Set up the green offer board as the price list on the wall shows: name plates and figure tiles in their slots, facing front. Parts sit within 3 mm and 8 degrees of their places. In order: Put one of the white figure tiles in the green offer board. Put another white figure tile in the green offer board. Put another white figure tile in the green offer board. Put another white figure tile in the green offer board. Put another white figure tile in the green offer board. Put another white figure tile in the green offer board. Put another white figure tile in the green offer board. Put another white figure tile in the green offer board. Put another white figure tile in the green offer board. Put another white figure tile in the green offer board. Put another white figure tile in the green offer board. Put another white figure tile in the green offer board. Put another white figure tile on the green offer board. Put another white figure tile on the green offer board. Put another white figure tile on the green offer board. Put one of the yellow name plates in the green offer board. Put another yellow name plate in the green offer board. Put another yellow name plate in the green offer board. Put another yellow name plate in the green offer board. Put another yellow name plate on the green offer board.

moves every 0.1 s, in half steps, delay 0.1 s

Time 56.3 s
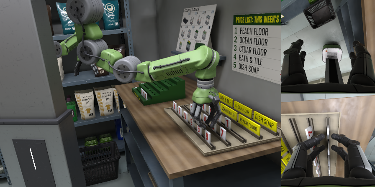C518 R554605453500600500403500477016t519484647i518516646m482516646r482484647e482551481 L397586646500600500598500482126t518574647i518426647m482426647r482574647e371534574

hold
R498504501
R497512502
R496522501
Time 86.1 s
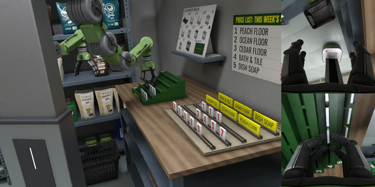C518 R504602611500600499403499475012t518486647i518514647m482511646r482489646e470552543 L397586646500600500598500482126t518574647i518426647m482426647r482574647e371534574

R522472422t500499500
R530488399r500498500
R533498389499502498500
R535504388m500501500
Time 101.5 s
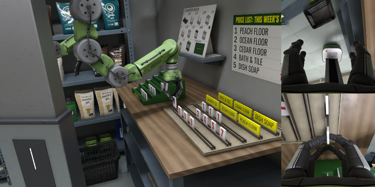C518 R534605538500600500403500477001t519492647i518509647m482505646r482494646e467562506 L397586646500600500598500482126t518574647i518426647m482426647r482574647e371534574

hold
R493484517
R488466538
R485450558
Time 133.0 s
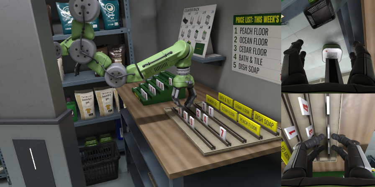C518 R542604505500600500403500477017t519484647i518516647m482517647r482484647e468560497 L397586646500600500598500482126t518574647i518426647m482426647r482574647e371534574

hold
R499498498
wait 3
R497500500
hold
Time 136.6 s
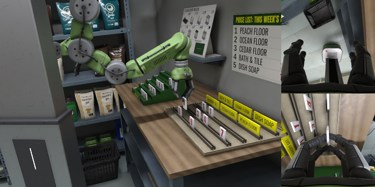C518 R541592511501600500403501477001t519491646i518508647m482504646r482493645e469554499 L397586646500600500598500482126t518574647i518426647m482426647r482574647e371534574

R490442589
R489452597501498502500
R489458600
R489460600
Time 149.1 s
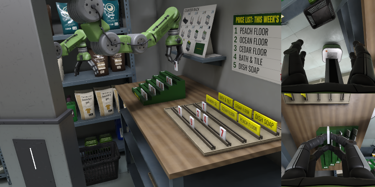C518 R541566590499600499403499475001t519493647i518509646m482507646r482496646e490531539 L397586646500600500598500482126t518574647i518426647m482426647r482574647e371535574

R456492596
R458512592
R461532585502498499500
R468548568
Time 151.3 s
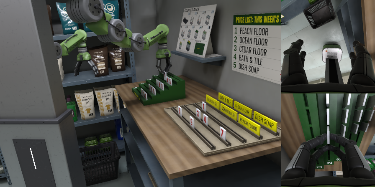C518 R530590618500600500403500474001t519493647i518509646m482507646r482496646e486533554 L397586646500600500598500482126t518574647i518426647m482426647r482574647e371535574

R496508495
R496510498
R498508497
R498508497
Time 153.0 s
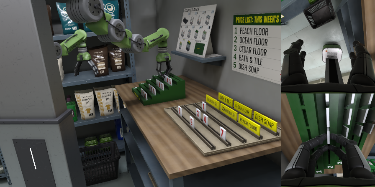C518 R530595618500600500403500474005t519491647i518512647m482509646r482494647e486533554 L397586646500600500598500482126t518574647i518426647m482426647r482574647e371535574

R498470497502502499500t500493500i500507500m500507500r500491500
R497450490i500505500r500491500
R499444461
R504454428r500496500
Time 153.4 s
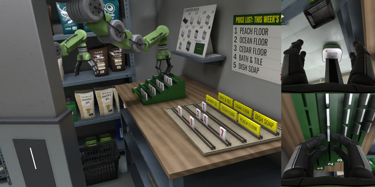C518 R530588617500600501403501475017t519484647i518517646m482515646r482486646e486536552 L397586646500600500598500482126t518574647i518426647m482426647r482574647e371535574

R508478403
R510500391
R510514384i500499500
R511516386
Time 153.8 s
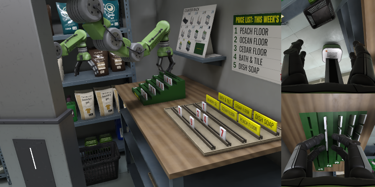C518 R533585597501600502403501475018t519483647i518517646m482516646r482484646e484547538 L397586646500600500598500482126t518574647i518426647m482426647r482574647e371535574

R511518386
R511516386497502500500
R510516384
R510516384
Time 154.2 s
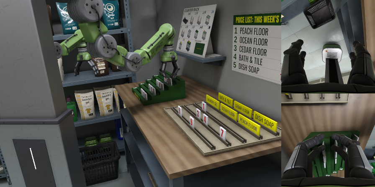C518 R536588573501600501403501476017t519483647i518516646m482516646r482484646e479554523 L397586646500600500598500482126t518574647i518426647m482426647r482574647e371535574

R510516384
R511516386
R511516386498500501500
R511516386
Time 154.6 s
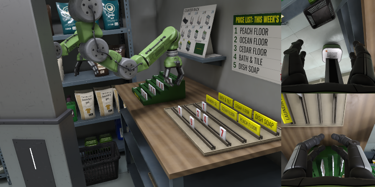C518 R538592548501600501403501476017t519483647i518516646m482516646r482484646e475557511 L397586646500600500598500482126t518574647i518426647m482426647r482574647e371535574

R510516389
R509516387
R511516386497502500500
R511516386
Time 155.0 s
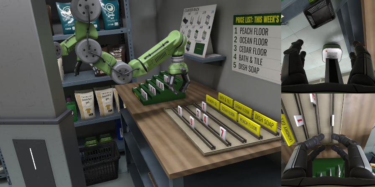C518 R541595524500600501403501477017t519483647i518516646m482516646r482484646e471559502 L397586646500600500598500482126t518574647i518426647m482426647r482574647e371534574

R510516389
R509514390
R510514394
R508514403
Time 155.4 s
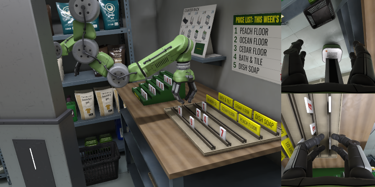C518 R544599501500600501403500477017t519483647i518516646m482516646r482484646e470560496 L397586646500600500598500482126t518574647i518426647m482426647r482574647e371534574

R507520428
R503526456
R501518482
R498506494
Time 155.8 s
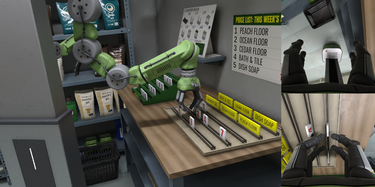C518 R545604487500600501403500477017t519483647i518516646m482516646r482484646e471562493 L397586646500600500598500482126t518574647i518426647m482426647r482574647e371534574

Re494464502
R497498500
hold
hold
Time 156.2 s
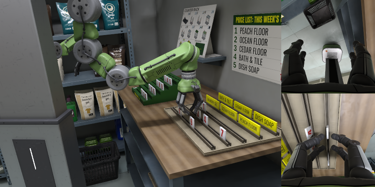C518 R545604487500600500403500477017t519483647i518516646m482516646r482484646e471562493 L397586646500600500598500482126t518574647i518426647m482426647r482574647e371534574

hold
hold
R498500501
hold
Re496462501
Re496462501
Re496462501
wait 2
R499504498
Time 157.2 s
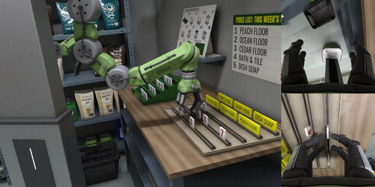C518 R545605487500600500403500477017t519483647i518516646m482516646r482484646e471562493 L397586646500600500598500482126t518574647i518426647m482426647r482574647e371534574

R500512497
R500522497501500502500
R499530498t500504499i500498500m500498500r500502500
R497528500t500506499i500496500m500496500r500504500
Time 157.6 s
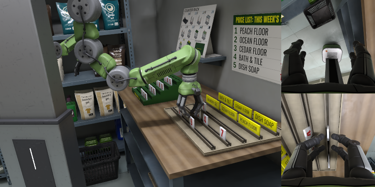C518 R546609487499600500403499477016t519484647i518516646m482516646r482484646e471563493 L397586646500600500598500482126t518574647i518426647m482426647r482574647e371534574

R497518500m500496500
R497506500t500504500i500496500m500496500r500504500
Rt500504500i500496500m500496500r500504500
R496500498i500496500m500496500r500504500
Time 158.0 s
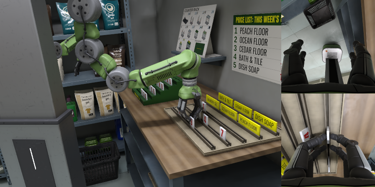C518 R546612487499600500403500477005t519490646i518511646m482511646r482489646e471564493 L397586646500600500598500482126t518574647i518426647m482426647r482574647e371534574

R498500497t500504500i500496500m500496500r500504500
Rt500499500i500501500m500495500r500504500
R499498498i500501500m500495500r500504500
Rt500502499i500496498m500499499r500501499
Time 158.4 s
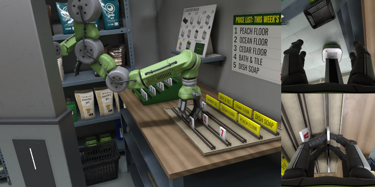C518 R546612487500600500403500477005t519490647i518511647m482507647r482492647e470564493 L397586646500600500598500482126t518574647i518426647m482426647r482574647e371534574

R499496498t500507498i500490497m500494497r500506497
R499490498t500511496i500485494m500489494r500512494
R497480500t500511495i500484493m500487493r500513493
R497466500r500513494
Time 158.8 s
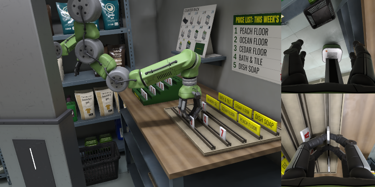C518 R546610487500600500403500477001t519492646i518509646m482506646r482494645e471563493 L397586646500600500598500482126t518574647i518426647m482426647r482574647e371534574

R497458500
R498470497
hold
R499498498
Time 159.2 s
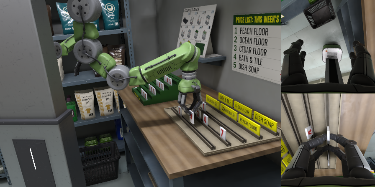C518 R546605487500600500403500477001t519493646i518509646m482505645r482494645e472561493 L397586646500600500598500482126t518574647i518426647m482426647r482574647e371534574

hold
R498498504
R498492521
R499486546
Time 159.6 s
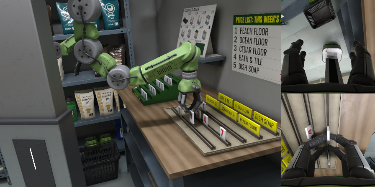C518 R546604489500600500403500477001t519493646i518509646m482505645r482494645e472561494 L397586646500600500598500482126t518574647i518426647m482426647r482574647e371534574

R500482574
R501478593
R502474602500498500500
R502474605
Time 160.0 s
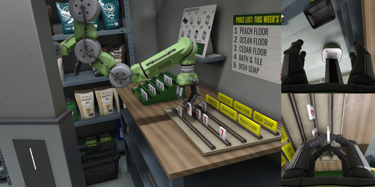C518 R546600508500600500403500477001t519493646i518509646m482505645r482494645e474560499 L397586646500600500598500482126t518574647i518426647m482426647r482574647e371534574

R500474606
R500472606e523474538 Le501500502
R502474605501498502500e524468540 Le501502502
R500474606
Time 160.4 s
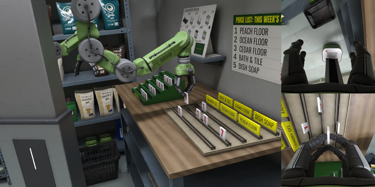C518 R547595531499600499403499476001t519493646i518509646m482505645r482494645e478555507 L397586646500600500598500482126t518574647i518426647m482426647r482574647e371535574

R500474606
R502472608
R503472606502498499500
R502472605
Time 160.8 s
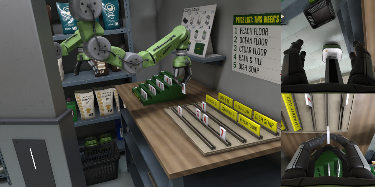C518 R548590555499600499403498475001t519493646i518509646m482505645r482494645e485549518 L397586646500600500598500482126t518574647i518426647m482426647r482574647e371535574

R501472603
R500472606
R500472606500498500500
R500472606
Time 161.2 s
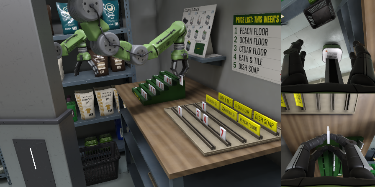C518 R549584578498600498403498474001t519493646i518509646m482505645r482494645e491541532 L397586646500600500598500482126t518574647i518426647m482426647r482574647e371535574

R501474600
R501476590
R500492564
R499506540
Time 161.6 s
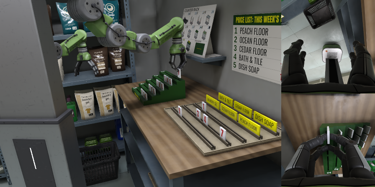C518 R549581598498600498404498474001t519493646i518509646m482505645r482494645e496530545 L397586646500600500598500482126t518574647i518426647m482426647r482574647e371535574

R499510516
R498504501
hold
hold
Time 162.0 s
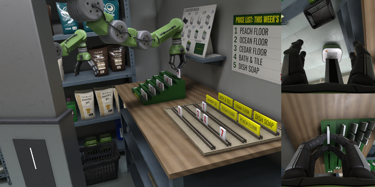C518 R549583600498600499403498474001t519493646i518509646m482505645r482494645e496530546 L397586646500600500598500482126t518574647i518426647m482426647r482574647e371535574

hold
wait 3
R496496495
hold
R495496496
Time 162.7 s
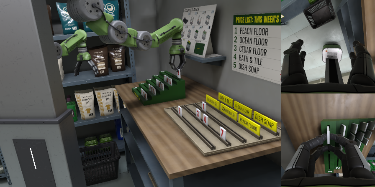C518 R549583600499600499403498474001t519493646i518509646m482505645r482494645e496530546 L397586646500600500598500482126t518574647i518426647m482426647r482574647e371535574

hold
hold
hold
R496502498501498502500
R496506498
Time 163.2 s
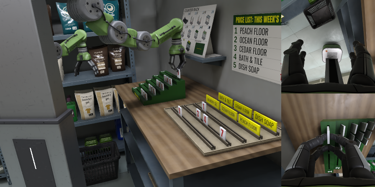C518 R549583600498600499404498474001t519493646i518509646m482505645r482494645e496530546 L397586646500600500598500482126t518574647i518426647m482426647r482574647e371535574

R495508496
R495508496
R496510498
R496508498
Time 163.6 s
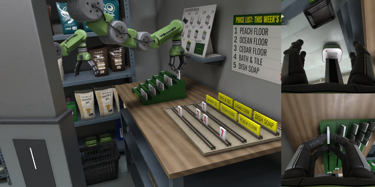C518 R549585600498600499404498473001t519493646i518509646m482505645r482494645e496531546 L397586646500600500598500482126t518574647i518426647m482426647r482574647e371535574

R496508498
R496508498
R498508497
R498508497
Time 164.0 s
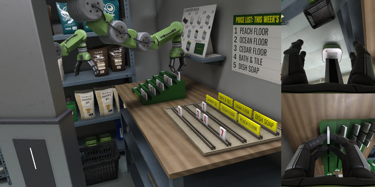C518 R549587600498600499404498473001t519493646i518509646m482505645r482494645e496531546 L397586646500600500598500482126t518574647i518426647m482426647r482574647e371535574

R496508498
R496508498
hold
hold
